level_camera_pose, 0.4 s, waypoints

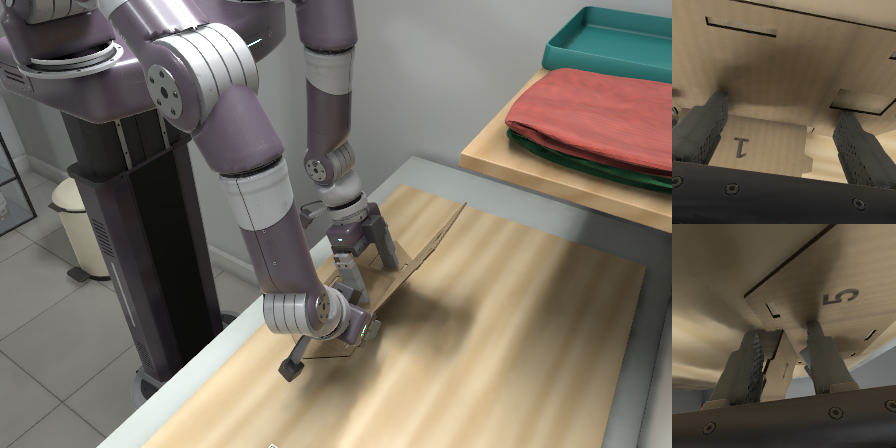R 37 616 541, 37 75 55, -84 1 54, 40. L 69 618 644, 36 91 -23, 53 0 85, 94. Base. Camera 646, 0 61 79, 100 0 0
R509654385537575555416501554040 L517654411536591477553500585094 B500500500

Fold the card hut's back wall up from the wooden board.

R508655386536575555416501554040 L518652412534590474556503583094
